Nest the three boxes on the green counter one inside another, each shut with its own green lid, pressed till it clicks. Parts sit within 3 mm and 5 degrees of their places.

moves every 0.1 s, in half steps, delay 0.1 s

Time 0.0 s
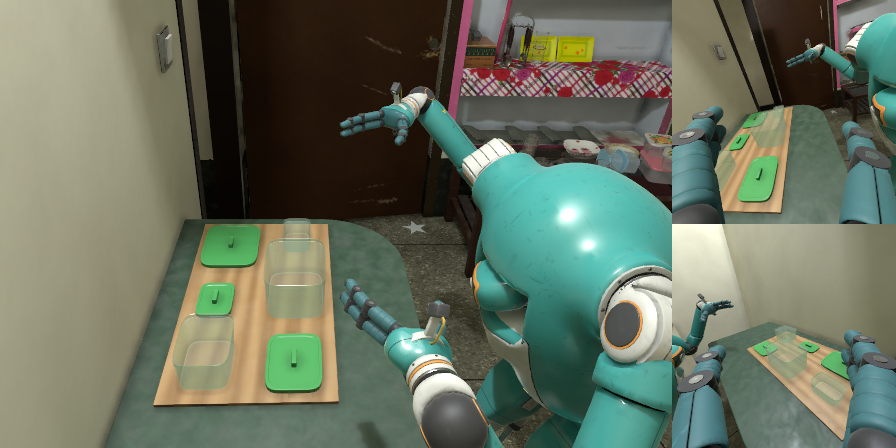C532 R523629547442507419419507559126t500425646i512574647m488574647e607673568 L526635408482508598594530515126t500575645i512426647m488426647e579691344

hold
B501497504
B502490512
B503483522
B504478527
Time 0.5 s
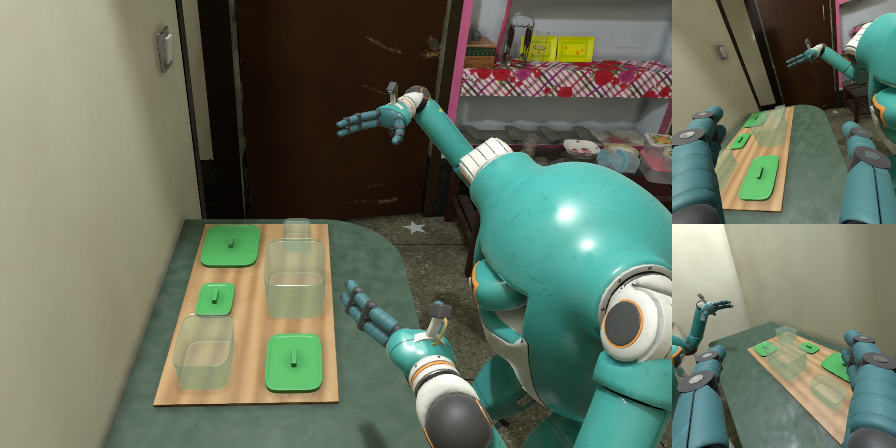C532 R519628547444507417418507556126t500425646i512574647m488574647e602673571 L526635408478507597594530519126t500575645i512426647m488426647e581691346

B504480526
B503486517
hold
hold
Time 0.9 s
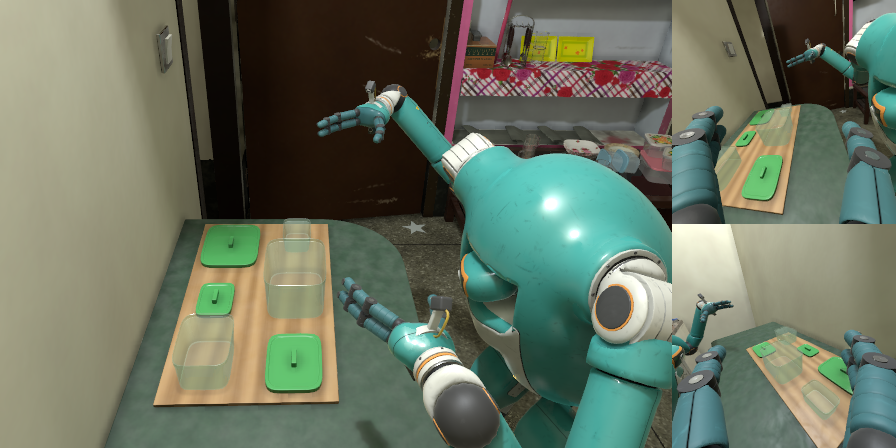C532 R510629549449507414415507551126t500425646i512574647m488574647e592673576 L525635410473508596593529523126t500575645i512426647m488426647e584691350

hold
hold
hold
hold
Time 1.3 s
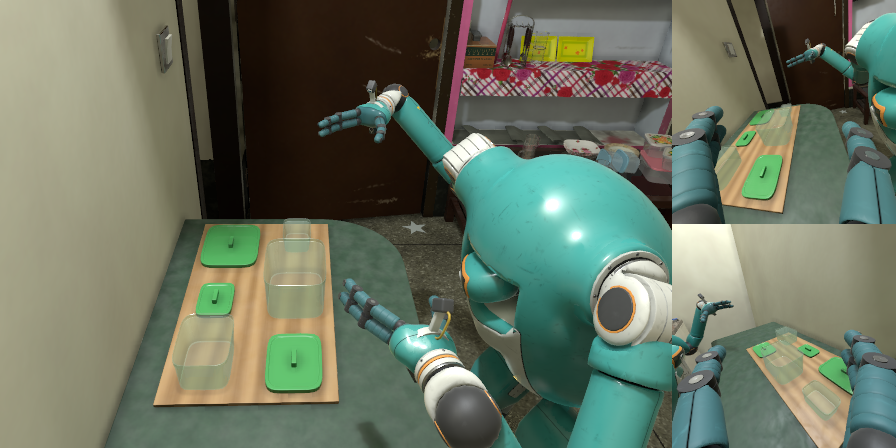C532 R511629548449507414415507552126t500425646i512574647m488574647e593673576 L525635409473508596593530523126t500575645i512426647m488426647e584691350

hold
R491506492499498498500t500502500i500498500m500498500
R479514485498494499500t500511500i500489500m500489500
R462522470497488497500t500512500i500488500m500488500
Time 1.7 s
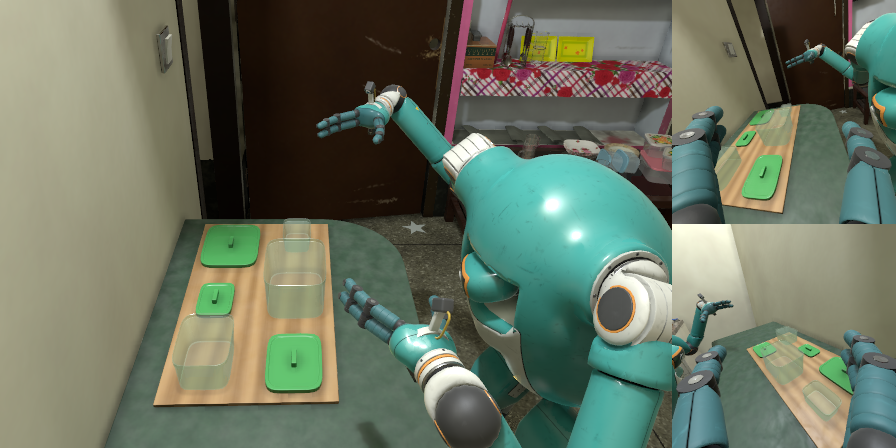C532 R509630546451507413414508550123t500429646i512570647m488570647e591674576 L525635409473508596593530523126t500575645i512426647m488426647e584691350

R447528455498484494500t500510499i500489499m500489499
R436530440500480492500t500507499i500490499m500490499
R435528430500478492500t500506500i500489500m500489500
R439526420502478491500t500506500i500488500m500488500
